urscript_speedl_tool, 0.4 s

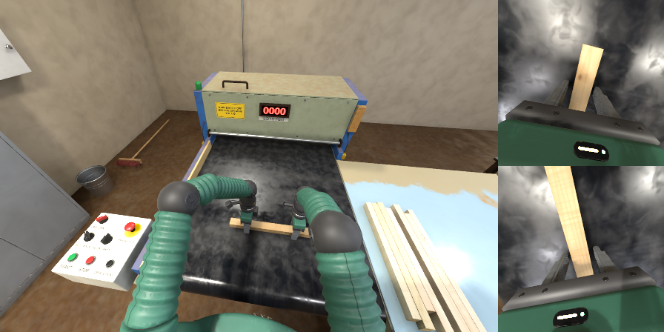R 211 790 420, 1 100 0, 15 0 99, 58. L -6 789 452, 0 100 0, 15 0 99, 58. Base. Head 12 42. Camera 922, 0 67 74, 100 0 0

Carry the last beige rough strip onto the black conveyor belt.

speedl(in_tool([0.000, -0.002, -0.076, 0.01, 0.01, 0.03]), a=5) # right
rq_move(103) # right
speedl(in_tool([0.001, -0.001, -0.077, 0.00, 0.01, 0.03]), a=5) # left
rq_move(109) # left
set_base([0.000, 0.000, 0.000])
set_head([0.00, 0.00])
